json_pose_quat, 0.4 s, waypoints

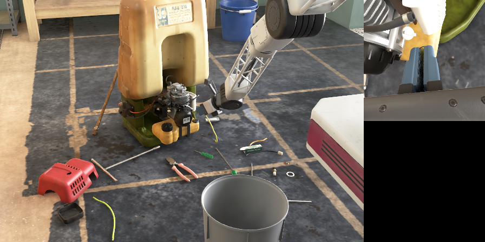R 1169 111 158, 62 49 -61, 60 -80 -4, 4. Camera -475 586 1047, 85 -20 -48, -23 -97 0
{"arm": {"position": [1.169, 0.111, 0.158], "rotation": [0.156, -0.855, -0.276, -0.410], "gripper": 0.004}}

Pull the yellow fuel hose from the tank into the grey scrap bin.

{"arm": {"position": [1.069, 0.082, 0.231], "rotation": [0.176, -0.853, -0.296, -0.392], "gripper": 0.000}}
